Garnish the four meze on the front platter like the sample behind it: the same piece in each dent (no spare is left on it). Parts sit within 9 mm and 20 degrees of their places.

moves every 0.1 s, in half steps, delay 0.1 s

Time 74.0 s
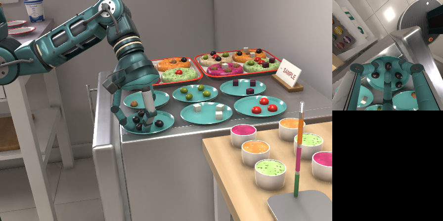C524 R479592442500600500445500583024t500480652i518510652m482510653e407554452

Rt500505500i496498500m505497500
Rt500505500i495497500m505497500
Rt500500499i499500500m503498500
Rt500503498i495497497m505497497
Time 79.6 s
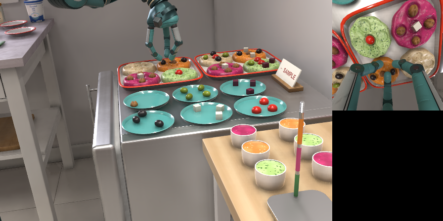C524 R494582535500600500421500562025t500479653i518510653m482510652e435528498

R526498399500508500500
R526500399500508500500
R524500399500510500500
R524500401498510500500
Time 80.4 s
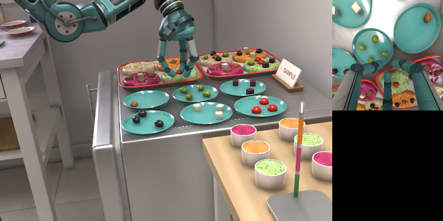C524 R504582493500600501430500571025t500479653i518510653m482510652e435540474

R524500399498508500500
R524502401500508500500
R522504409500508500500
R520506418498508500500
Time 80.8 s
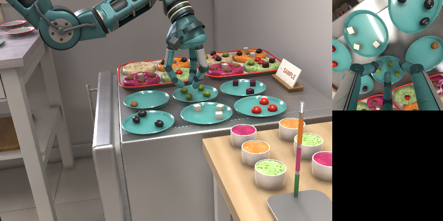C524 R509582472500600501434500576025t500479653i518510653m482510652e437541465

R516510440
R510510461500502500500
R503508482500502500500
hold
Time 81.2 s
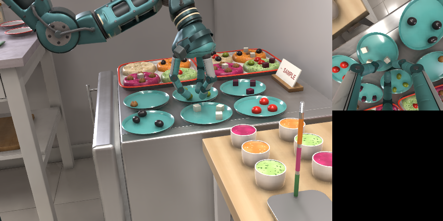C524 R512584462500600500436500577025t500479653i518510653m482510652e438541462

R500500500
hold
R500502500
R500520500500504500500
R500536500500508500500
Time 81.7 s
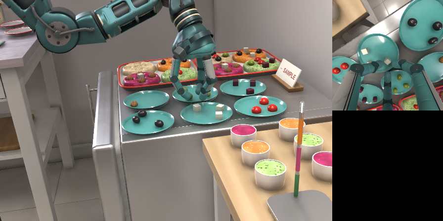C524 R512585462500600500437500578025t500479653i518510653m482510652e438542462

R500536500
R500526500
hold
hold
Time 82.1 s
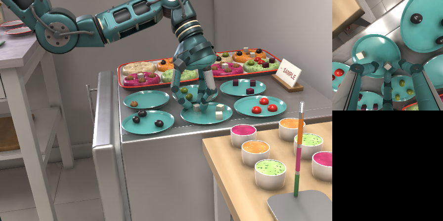C524 R512592462500600500439500580025t500479653i518510653m482510652e437542462

R500500500
hold
Rt500503500i497498500m502499500
Rt500505500i495497500m504498500
Rt500505500
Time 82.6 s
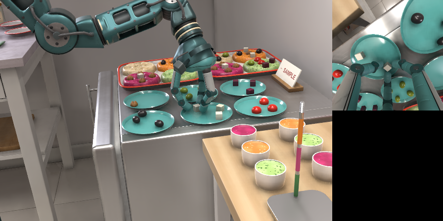C524 R512592462500600500439500580023t500481653i517510653m483510652e437542462

Rt500505500i495497500m504498500
Rt500505500i495497500m504498500
Rt500502499i497498498m502499499
R500498500t500503498i495497497m504497498
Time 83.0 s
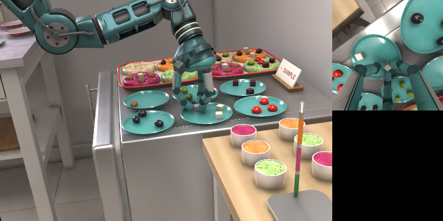C524 R512592462500600500439500580015t500485653i513508654m486508653e437542462

R500486500m504497497
R500472502
R500466512500494500500i496498498
R497466526500488500500
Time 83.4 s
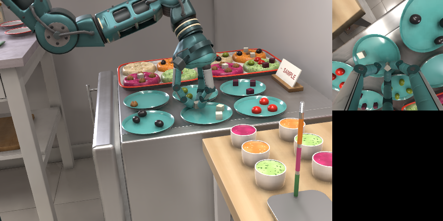C524 R512588463500600500439500579014t500485653i513507653m486508652e437542462

R493472546500480500500
R490480563500472500500
R487488575500468502500
R486494581500464500500
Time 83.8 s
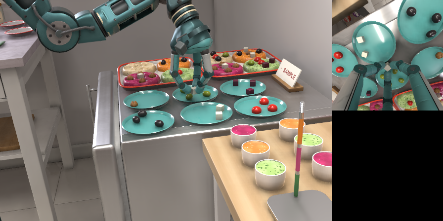C524 R510582473500600500427500568014t500485653i513507653m486508652e436542466

R488498583500462500500
R486500581500464500500
R488498581500464500500
R488500581502464500500
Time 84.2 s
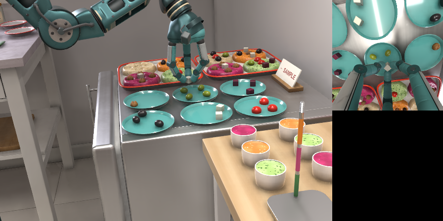C524 R507582491500600499411500546014t500485653i513507653m486508652e434541472

R488500583502462500500
R488500583500462500500
R488500581500464500500
R488500581502464500500
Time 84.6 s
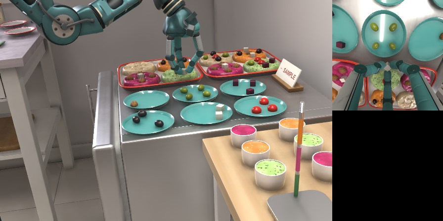C524 R505582508500600499402500520014t500485653i513507653m486508652e433540479

R486500581502464500500
R488500581502464500500
R488500581500464500500
R488500581500464498500
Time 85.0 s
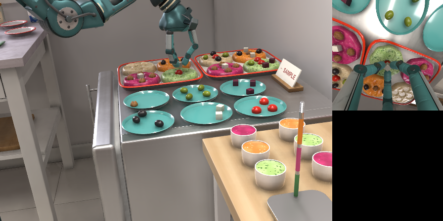C524 R502582526499600500400499494014t500485653i513507653m486508652e434536485

R487500575502466498500
R489502567502470500500
R492502549502478500500
R494502531502486500500
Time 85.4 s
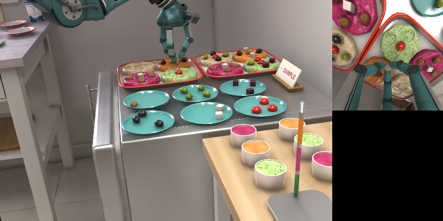C524 R499582541500600499404500470014t500485653i513507653m486508652e435532492

R497500514
R499500504500498500500
hold
hold
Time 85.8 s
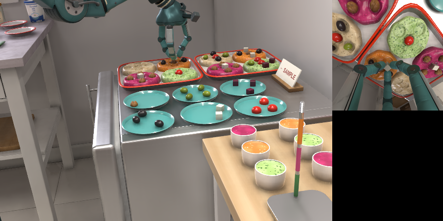C524 R499583544500600500406500466014t500485653i513507653m486508652e435531493

R500514498
R500528498
R501528496
R500518498
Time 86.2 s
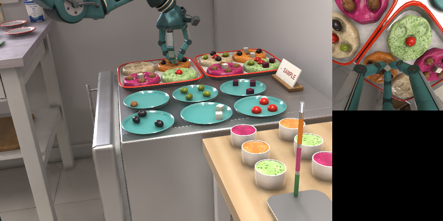C524 R499587544500600500406500466014t500485653i513507653m486508652e435532492

R500510498
hold
R500500500
hold
Rt500502499i497499498m502498499
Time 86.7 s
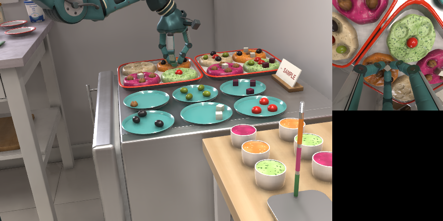C524 R499588544500600500406500466014t500485653i513507653m486508652e435532492

R500500500t500501500i499500500m501499500
R500502500t500499500i501500500m499500500
Rt500499500i501501500m499501500
R500498500t500498500i502501500m498501500
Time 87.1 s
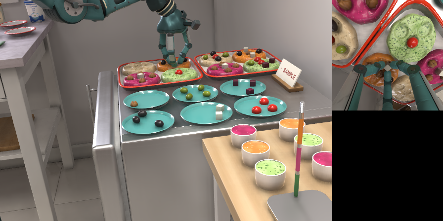C524 R499588544500600500406500466017t500484653i514508653m485509653e435532492

R500484500t500497500i502501500m498501500
R500470498t500496500i503502500m497502500
R502472492500504500500i503502500m498501500
R504482480500512500500
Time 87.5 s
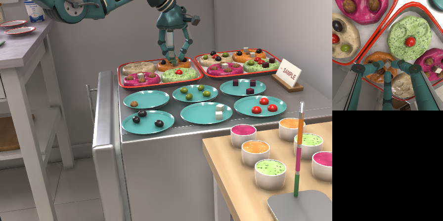C524 R499584543500600500406500467024t500480653i517510653m482510652e435532492

R509490467500522500500
R513492456500528500500
R514496450500534500500
R513498443500538500500
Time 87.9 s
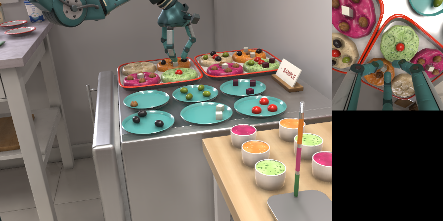C524 R502582535500600500401500486025t500479653i518510653m482510653e435534489

R514500442500538500500
R515498442500538500500
R515500442498538502500
R515500442498538502500
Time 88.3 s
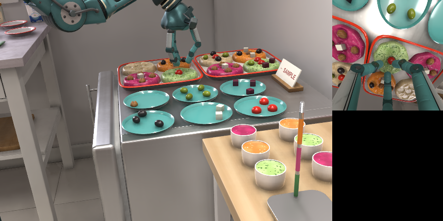C524 R505582522500600500401500514025t500479653i518510653m482510653e436535485

R515500442500540500500
R514500442500540500500
R514500442498538500500
R515500442498538500500
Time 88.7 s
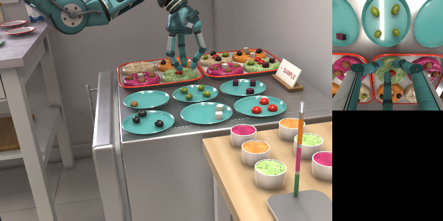C524 R508582510500600500409500542025t500479653i518510653m482510653e437536481

R515500444500538500500
R515498444500538500500
R515498442500538500500
R515500442500538500500
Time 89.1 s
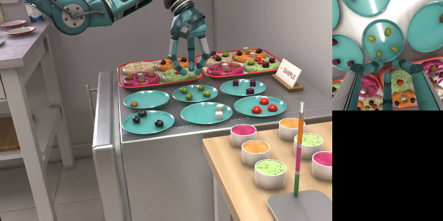C524 R511582498500600501425500566025t500479653i518510653m482510653e440535478

R514500442498538500500
R514500442498538502500
R515500442500538502500
R515500442500538500500
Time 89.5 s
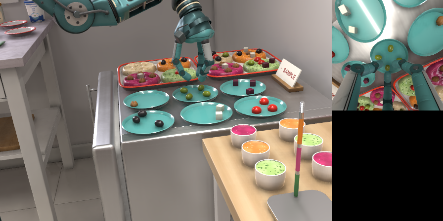C524 R514582485500600500446500584025t500479653i518510653m482510653e445533474

R515500442500538500500
R515500444500538500500
R515498442498538500500
R514500442498538500500
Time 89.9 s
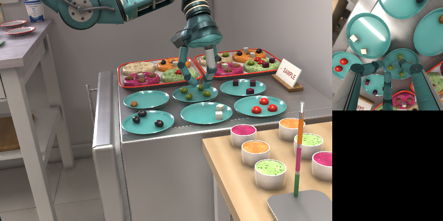C524 R517582473500600500472500596025t500479653i518510653m482510653e450531470

R515500442500538500500
R514500442500538500500
R515500442500538500500
R513502443500538500500
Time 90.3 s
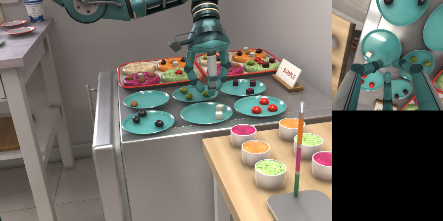C524 R520582461500600500500500600025t500479653i518510653m482510653e456526465

R514502448500536500500
R511504453500532500500
R509508465500524500500
R507512477500514500500
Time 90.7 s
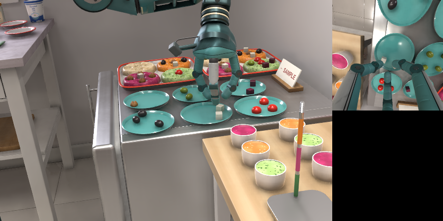C524 R523583451500600500523500597025t500479653i518510653m482510653e461520460

R504508489498506500500
R500502498
R500500502500500500500
hold
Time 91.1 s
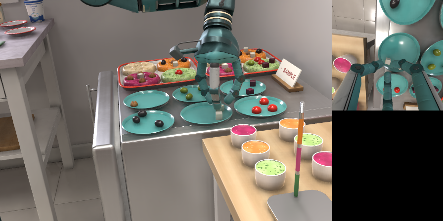C524 R523584449500600500525500597025t500479653i518510653m482510653e463518459

R500502500
R502518500
R504534503
R502534502
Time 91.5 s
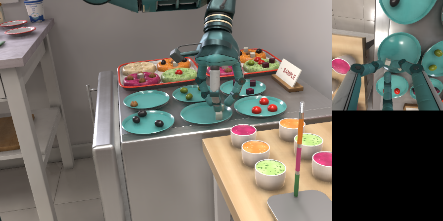C524 R523588449500600500525500597025t500479653i518510653m482510653e464516459

R502524500
R500512500
hold
hold
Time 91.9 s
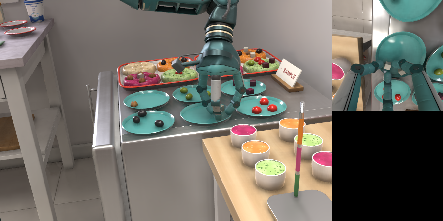C524 R524591450500600500525500597025t500479653i518510653m482510653e466513460

hold
Rt500506500i495497500m504497500
hold
Rt500506500i495497500m505497500
Rt500501499i498499499m505497499
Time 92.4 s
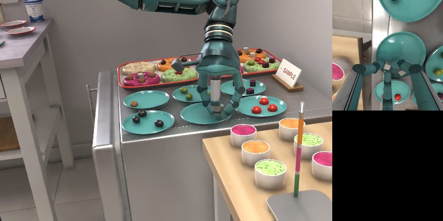C524 R524591450500600500525500597017t500484653i515509653m485509653e466513460

Rm505497500
Rt500503499i497498499m501499500
Rt500506498i493496497m503498498
hold
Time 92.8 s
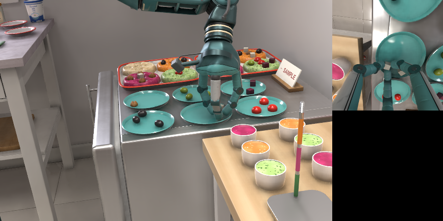C524 R524591450500600500525500597015t500484653i515509653m488507653e466513460

R500494500m504498497
R500480500
R499468506500498500500
R495466517500492500500
